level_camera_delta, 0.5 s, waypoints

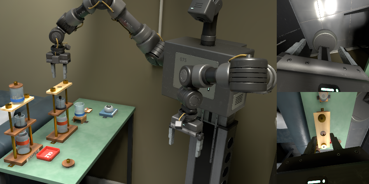R -386 515 1481, 0 100 0, 99 0 -14, 46. L 196 620 1000, 0 100 0, -74 0 68, 110. Base. Camera 853, 1 37 93, 100 -3 0

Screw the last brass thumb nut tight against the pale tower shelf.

R480517441500430500500 L500500500 B500500500
